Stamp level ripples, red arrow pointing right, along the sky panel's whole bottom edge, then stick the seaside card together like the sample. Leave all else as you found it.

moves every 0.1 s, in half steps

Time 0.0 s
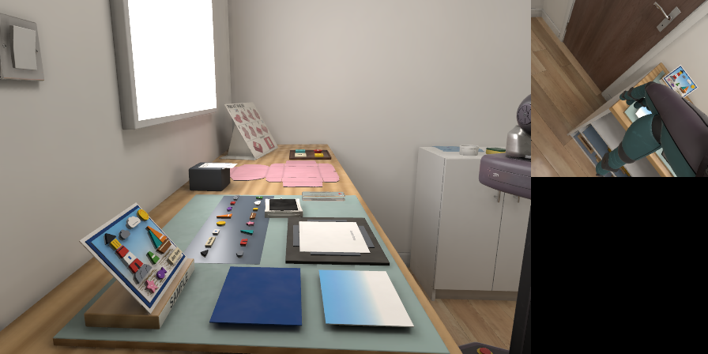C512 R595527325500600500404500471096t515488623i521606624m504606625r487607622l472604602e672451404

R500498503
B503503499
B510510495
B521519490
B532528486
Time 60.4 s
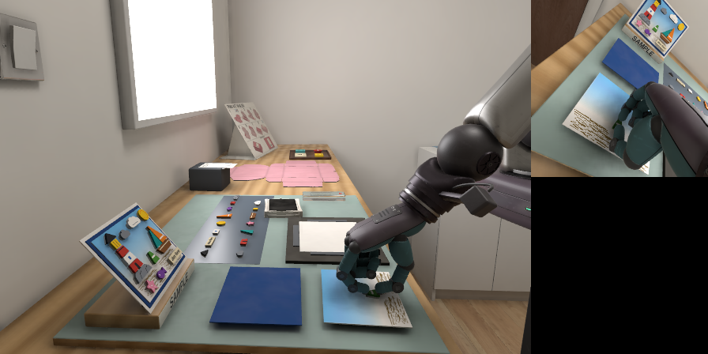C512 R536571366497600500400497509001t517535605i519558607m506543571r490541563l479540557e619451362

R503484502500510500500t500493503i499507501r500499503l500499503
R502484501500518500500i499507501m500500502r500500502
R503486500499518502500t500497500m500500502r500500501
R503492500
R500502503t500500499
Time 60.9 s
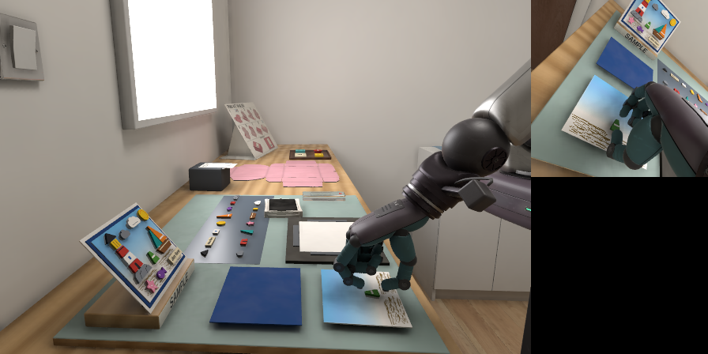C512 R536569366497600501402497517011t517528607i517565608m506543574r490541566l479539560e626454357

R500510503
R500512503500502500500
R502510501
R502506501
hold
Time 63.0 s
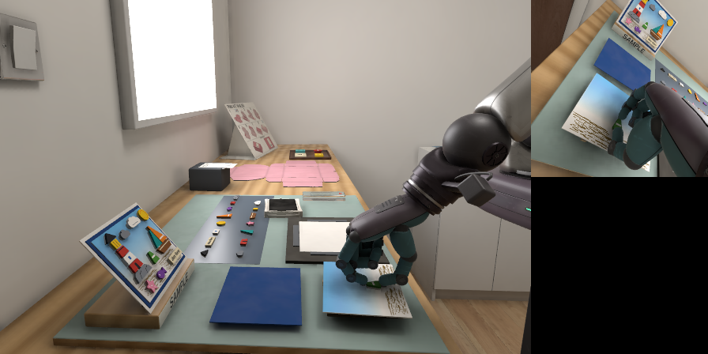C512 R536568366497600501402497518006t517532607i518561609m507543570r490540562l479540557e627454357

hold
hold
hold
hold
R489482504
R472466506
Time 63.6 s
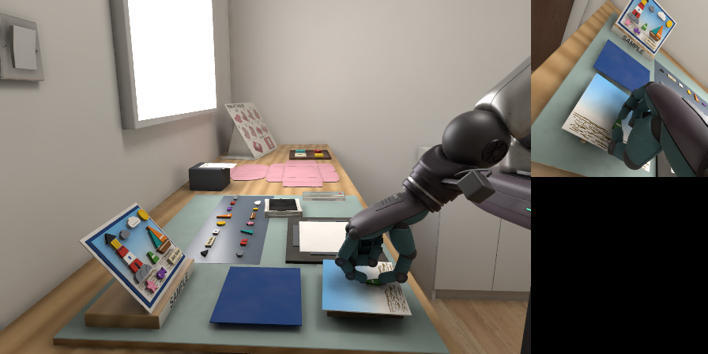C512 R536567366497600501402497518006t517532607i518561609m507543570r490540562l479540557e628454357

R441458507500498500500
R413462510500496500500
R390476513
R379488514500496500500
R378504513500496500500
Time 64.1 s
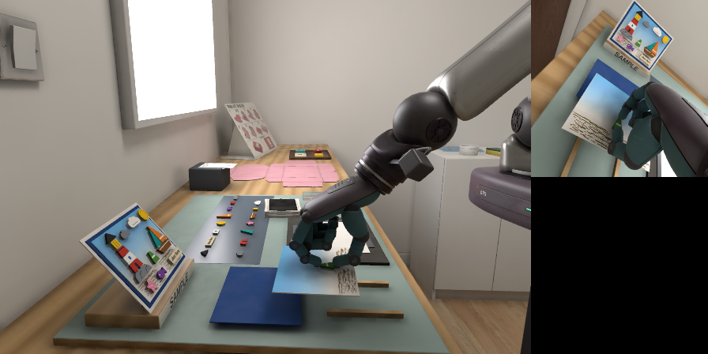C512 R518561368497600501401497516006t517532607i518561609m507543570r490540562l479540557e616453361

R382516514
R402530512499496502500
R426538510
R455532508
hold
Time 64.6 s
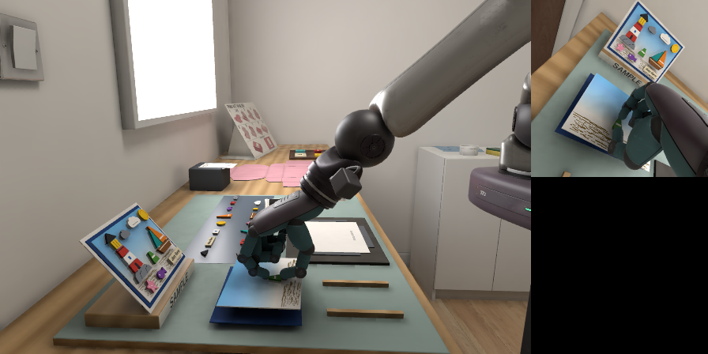C512 R502566369497600501401497515006t517532607i518561609m507543570r490540562l479540557e598458363

hold
hold
hold
R499506502500496500500
R497514500500492500500
R497516500500490500500
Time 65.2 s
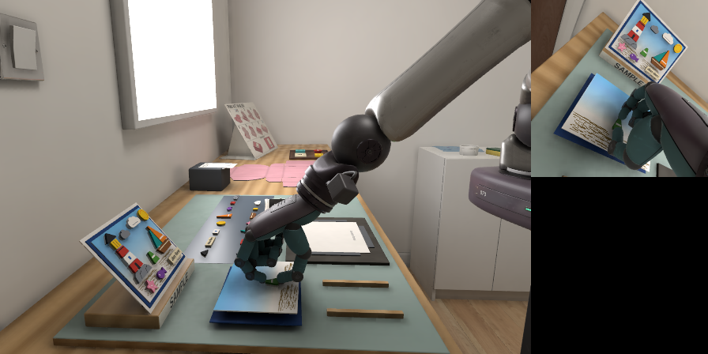C512 R501568369497600501401497513006t517532607i518561609m507543570r490540562l479540557e596458364

R499514502
R500510503
R500508503
Rt500501500i500499500
R502502501t500499500i500501500
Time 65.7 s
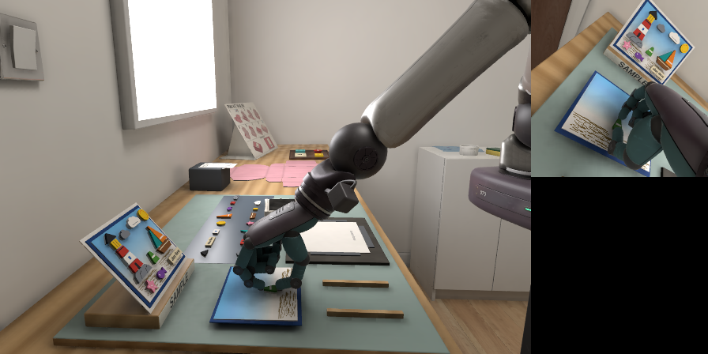C512 R500571369497600501401497510006t517532607i518561609m507543570r490540562l479540557e593458366

Rt500496501i500503500
Rt500497500
Rt500499500i499503500m500500502r500500502l500500501
Ri500501499m500500503l500500502
R502490504r500500502
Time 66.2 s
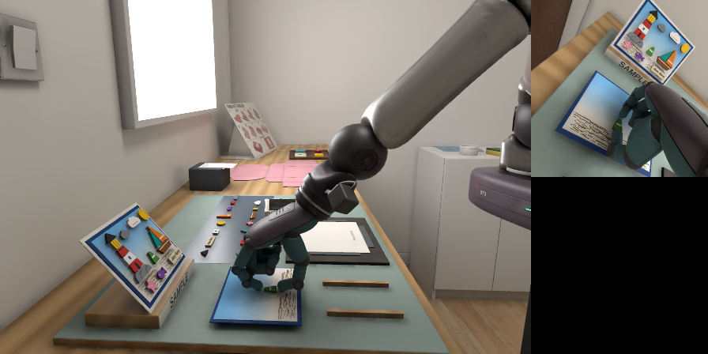C512 R500571369497600500401497510010t517529607i517564609m507543572r490540564l479540558e593458366

R503484502t500506499i501494499m500500502r500500502l500499502
R503484502
R504488501500498500500t500504500
hold
R503500502t500501500
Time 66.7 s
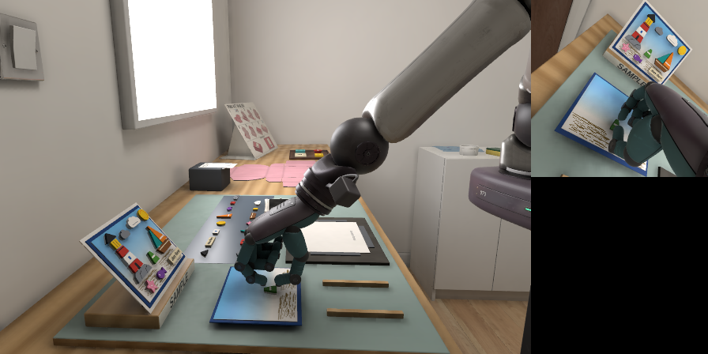C512 R500569369497600501400497509002t517534607i518559608m507543574r490540566l479539559e594457367

R503510502t500498499i500498499
R503522502t500499499m500500498r500500498l500500498
Ri500499500m500501500r499500500l501500500
R500514503t500501500m500500499r500500499l500500499
Rm500500499r500500499l500501499
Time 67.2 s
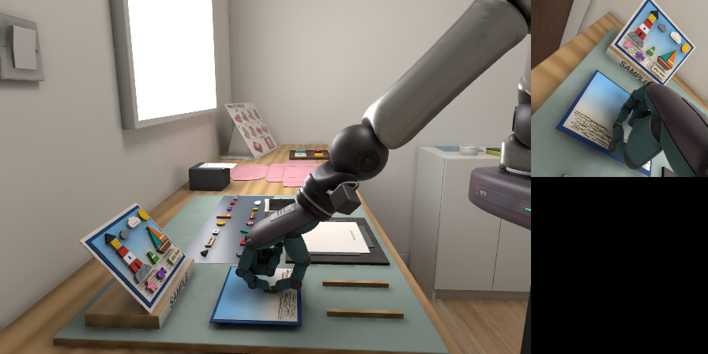C512 R501571369497600501400497509002t517533606i519557606m507543573r490540565l479539559e593458367

Rm500500498r500500498
Rl500501498
Rm500500498
R502504501r500501499
R502494501t501500500i499502501m499500500r500501500l501499500
R502486501t500497500i499506501m500500502r500500502l500500501
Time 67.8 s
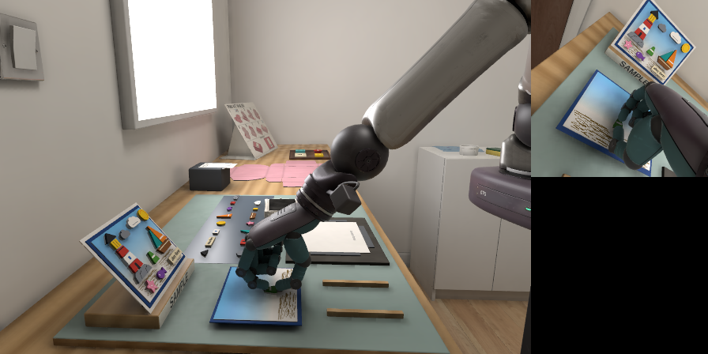C512 R501571369497600500400497509002t518534606i519557606m506543570r490541563l479540557e593458367

R502482501498504499500t500495500i499508501m500499503r500500502l500500502
R500482503500510500500i499507501m500500502r500500502l500500502
Rm500500502r500500502
R502496501i500501500
R500504500l501500501
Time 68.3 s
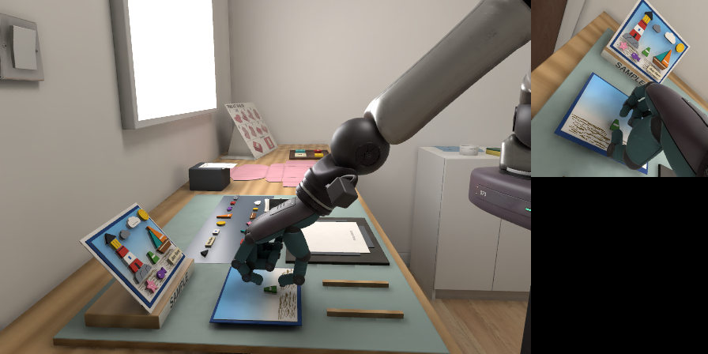C512 R501569369497600501401497513011t517529606i518565608m507543574r490541566l478540559e595459364

R502510501
R500512503
R500510503
hold
hold
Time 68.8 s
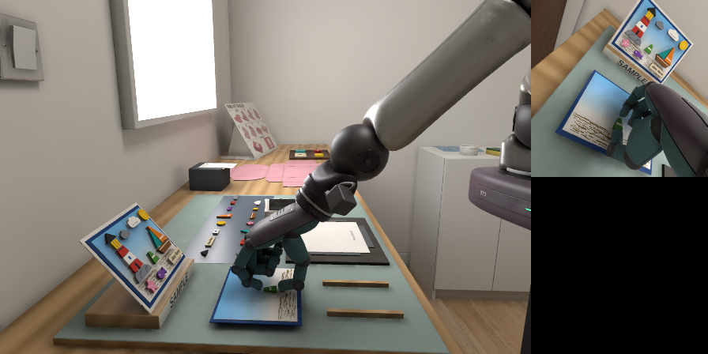C512 R500571369497600501401497513011t517529606i518565607m507543574r490541566l479540559e594460364

hold
Rt500505500i500495500
hold
hold
Rt501500500i500499500
Rt500500499i500498499m500500499r500500499l500500499
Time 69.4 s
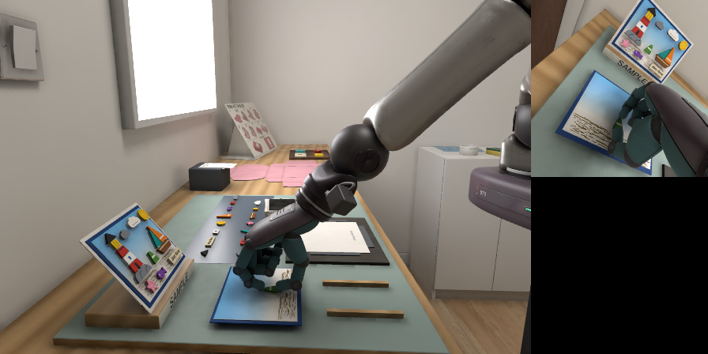C512 R500571369497600501401497513006t518532607i518562608m507543574r490541566l479540559e594460364

Rm500500498r500500497l500500498
Rt500501499i501497499m500500497l500500497
R502492501m500500497r500500497
R502484501r500500497l500500498
R502476501m500501498
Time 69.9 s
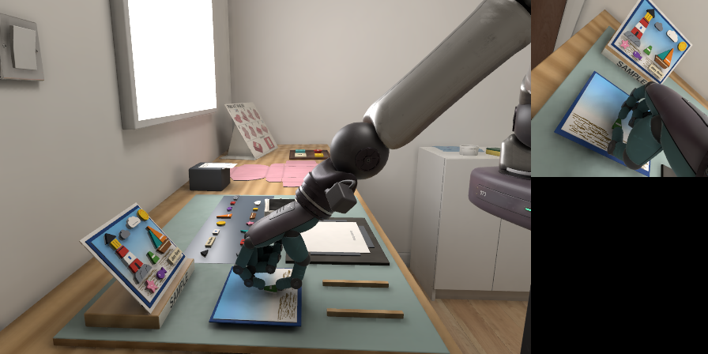C512 R500570369497600501401497513006t518532606i518561608m507543570r490541562l479540556e595460364

R503472502
R503478502r500501499
hold
hold
hold
hold
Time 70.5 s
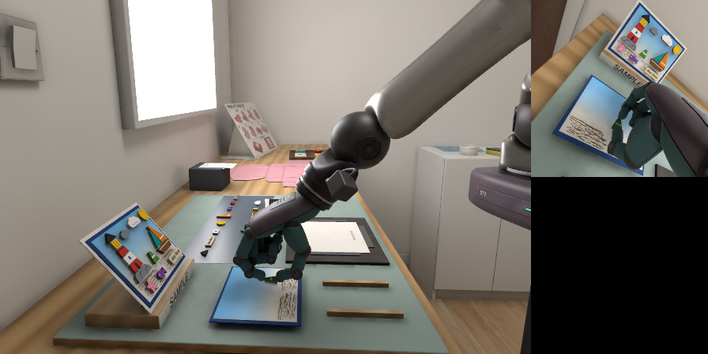C512 R500567369497600501401497513006t518532606i518561608m507544569r490541561l479540556e597458364

R503508502
R506518505500502500500
R506522505
R505518504
R503512502
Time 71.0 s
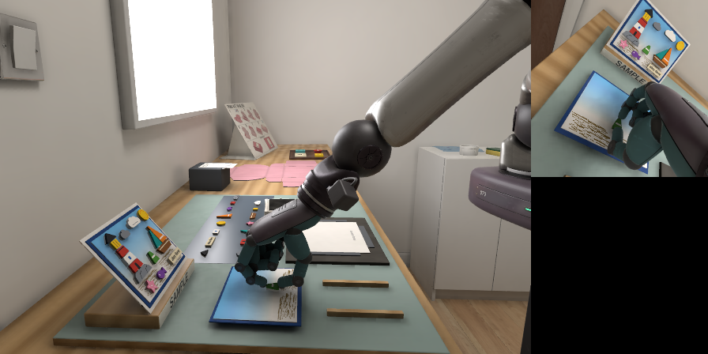C512 R501570369497600501401497514006t518532606i518561608m507544569r490541561l479540556e596459363

R502510504i500498499
Rt500501500i500499500
Rt500499500i500501500
R502500501t500497500i500502500
hold
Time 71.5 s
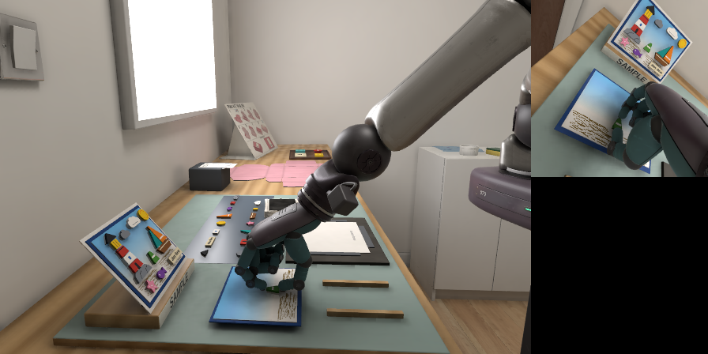C512 R501571370497600501401497514008t518530606i518563608m507544569r490541561l479540556e595460363

Rt500499500i500502500m500500502r500500502l500500502
R502496501m500500504r500499503
R502490501
R502484501t500505500i500495500m500500504r500499504l501499503
R502486501498494499500
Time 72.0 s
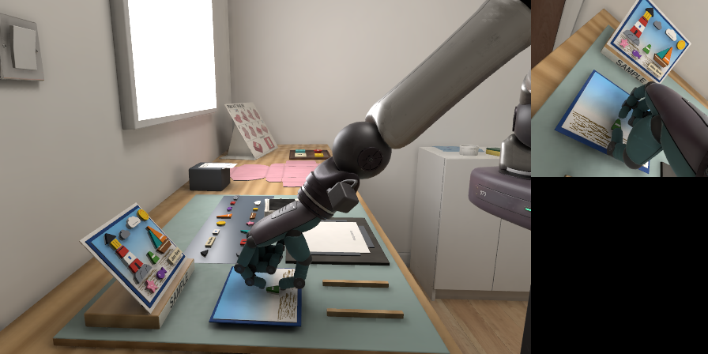C512 R501570369497600501401497514006t518532606i518562608m507544574r490540565l479539559e596460363

R502490501500488500500
R500494503500488500500t500502500
R502498501t500499499i500498499m500500499r500500499l500501499
R502510501499496502500t500501500i500499500m499500500r499500500l500501500
R502520501t500500499i500498499m500500499r500500499l500500499
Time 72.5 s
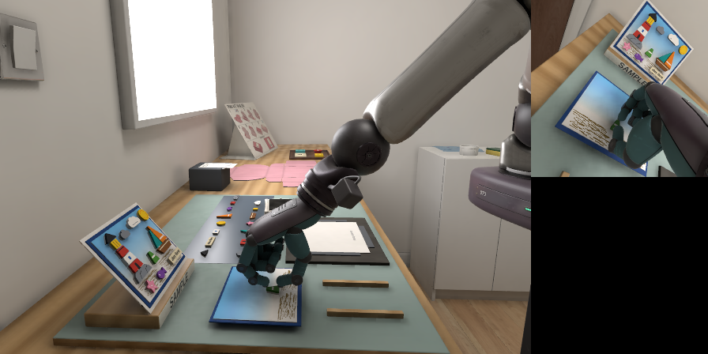C512 R501570369497600501400497508002t518534606i518558608m506544574r490540566l479539559e594457367

R502520501t500501500i500501500m500499500r500500501l500500501
Ri500501500
Rm500500501
Rt500499501
Rt500501500i500499500m500500499r500500498l500500498
Rm500500497r500500497
Rt500501501m500500498r500500498
R503496502t500499501i500502501
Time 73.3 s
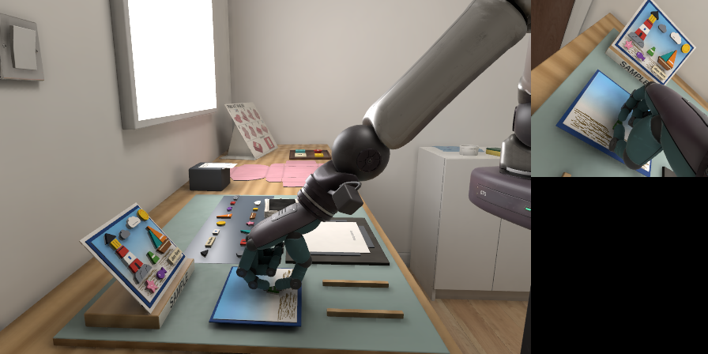C512 R501571369496600500400496508000t518536604i519557606m507543572r490540564l478539558e592458367

R503488502t500496502i499505502m500500501r500500501l501500501
R502484501501508498500t500493503i499507501m500500502r500500502
R499482502500516500500i499506501l500500501
Rt500497500
hold
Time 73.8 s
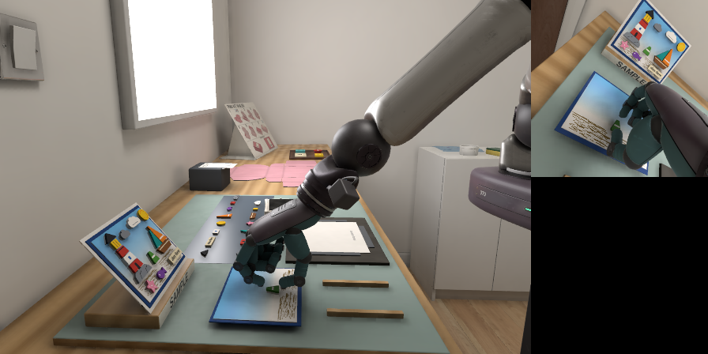C512 R501570369497600501401497513010t518529607i518564608m507543574r490540566l479539559e596459364

R500502500
R500510503500502500500
R502512501
R502510501
hold
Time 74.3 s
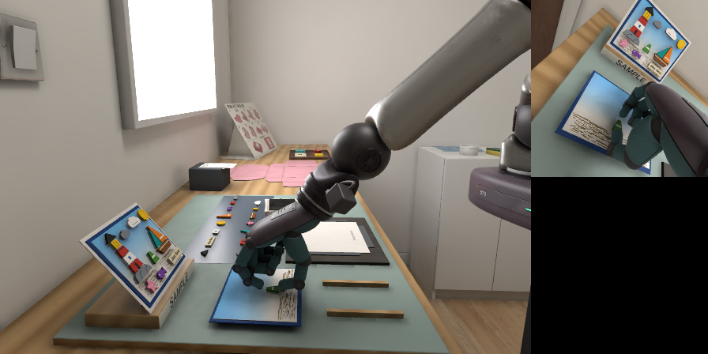C512 R501571369497600501401497516010t518529606i518565608m507543574r490540566l478539559e596461362

hold
hold
Rt500505500i501495500
hold
Ri500495500
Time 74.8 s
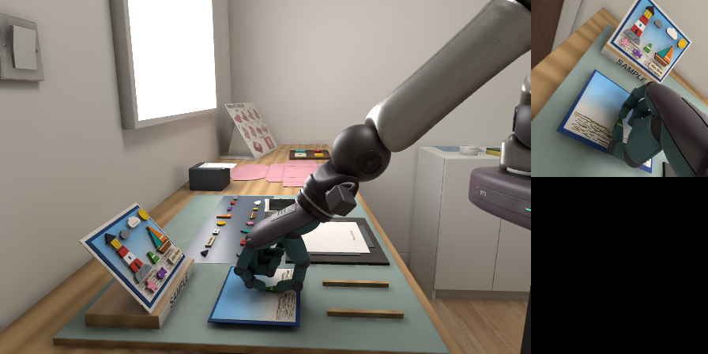C512 R501571369497600501401497516006t518532607i518562608m507543574r490540566l478539559e595461362

Rt500498499i500499499
Rt500500499i500497498m500500498r500500498l501500499
Rm500500497r500500497l501500498
Rt500502499m500500497l501500497
R502492501m500500497r500500497
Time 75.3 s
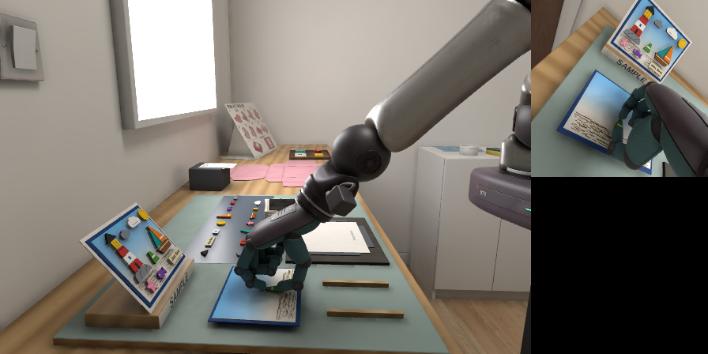C512 R501571369497600501401497516006t518531606i518561608m507543571r490540563l479539557e595461362

R502484501r500501498l500501498
R502476501m500500498
R502472501r500501499
R502476501
hold
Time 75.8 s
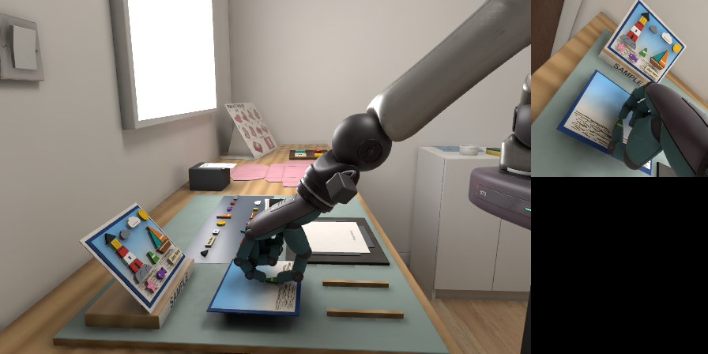C512 R501567369497600501401497516006t518532606i518562608m507543569r490541561l479540556e597459362

hold
hold
hold
R510484516
R521472532
R537464560
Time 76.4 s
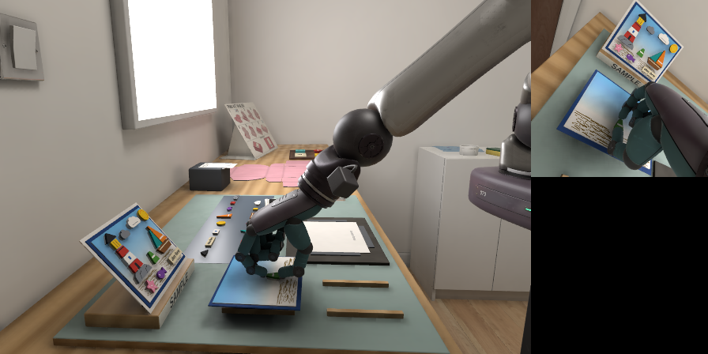C512 R502565370497600501401497516006t518532606i518562608m507543569r490541561l479540556e598457364

R552466582
R564474596
R569482603
R572490605
R571496607500498500500
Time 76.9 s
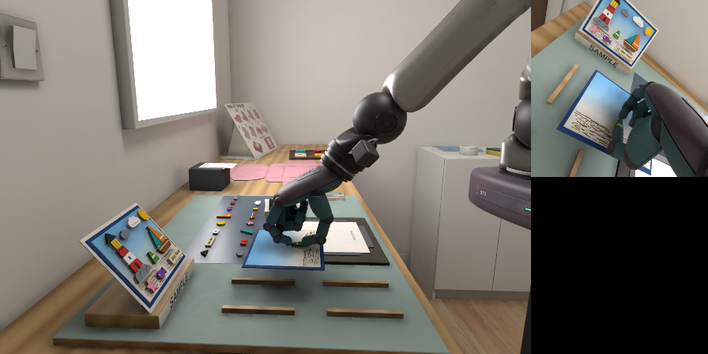C512 R513561387497600501401497516006t518532606i518562608m507543569r490541561l479540556e601444378

R571500607
R571502607
R571506607
R572510605
R571516604
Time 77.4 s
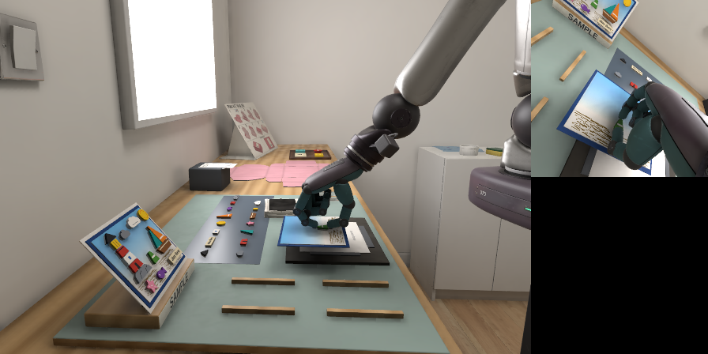C512 R526561408497600501401496515006t518532606i518562608m507543569r490541561l479540556e601435400

R567522602498498499500
R559528587
R547532570
R531526545500500500500
hold
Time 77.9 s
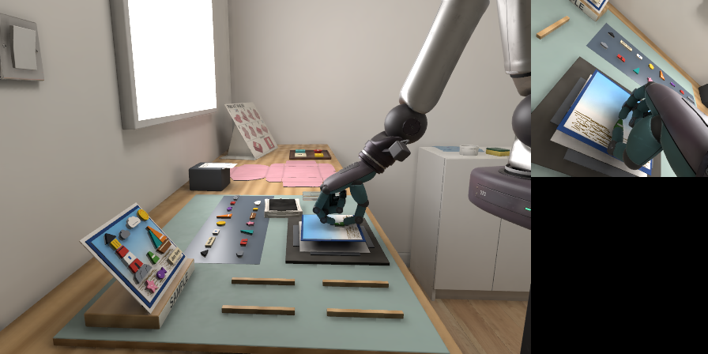C512 R536567424497600500401497514006t518532606i518562608m507543569r490541561l479540556e598434416

hold
hold
hold
R497506500500496500500
R494514498500492500500
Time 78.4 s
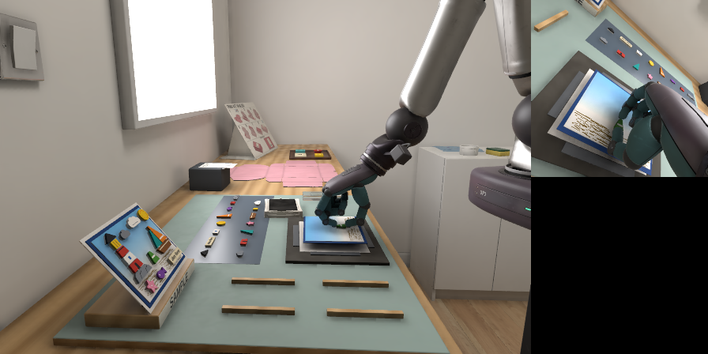C512 R537568425497600500401497513006t518532606i518562608m507543569r490541561l479540556e596435417

R494516498500492500500
R496516499
R500512500
R503510500
Rt500501500i500499500
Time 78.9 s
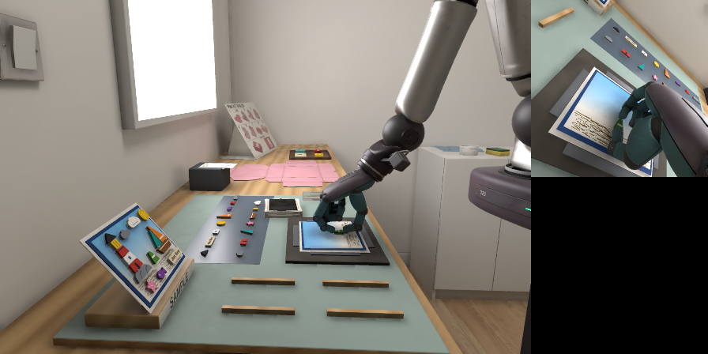C512 R536571424497600500401497510006t518532606i518562608m507543569r490541561l479540556e592437418

Rt500499500i500501500
Rt500498500i500502500
R502500501
Rt500499500i500502500m500500502r500500502l500500501
R502498501m500500504l500500502
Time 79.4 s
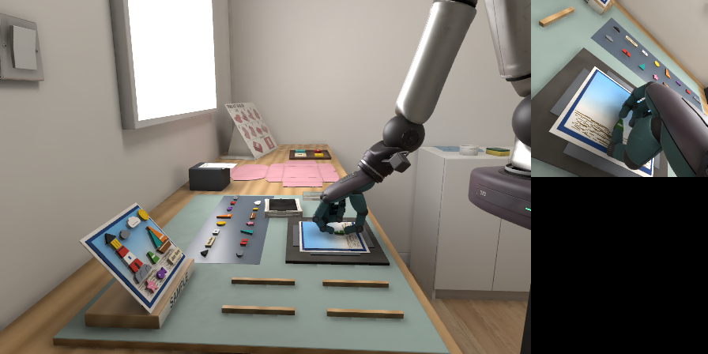C512 R536571424497600500401497510009t518530606i518564608m507543569r490541562l479540556e592437418

R502490501r500499503
R502484501t500505500i500495500m500500504r500499503l500499503
R502484501500498500500
R502490501500496500500
Rt500502500
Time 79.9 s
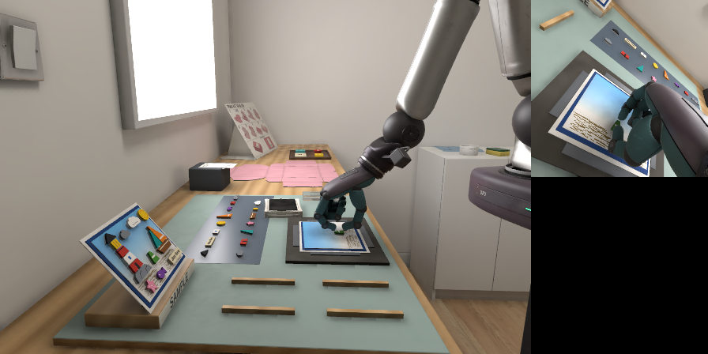C512 R536569424497600500400497509002t518534606i518559608m507543574r491540566l478539559e594436418

R502500501t500498499i500499499
R503510502t500499499i500497499m500500498r499501498l500500499
R503520502t500498500i500499500m499500500r499500500l501500500
R502520501t500501500i500498499m500500498r500500499l501500499
R500514503t500502501i500501501m500500501r500500501l500500501
